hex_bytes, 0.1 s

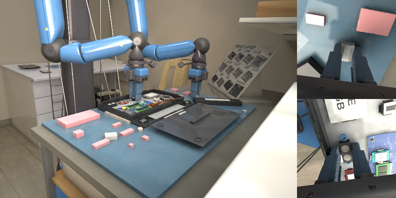R -43 242 808, 0 100 0, 77 0 -64, 24. L 237 250 921, 0 100 0, 66 0 75, 21. Base. Camera 277, 2 30 95, 100 -5 0

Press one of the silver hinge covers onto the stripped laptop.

8047FC7F1800800800BF37FF8017EF800800800FFF800800800
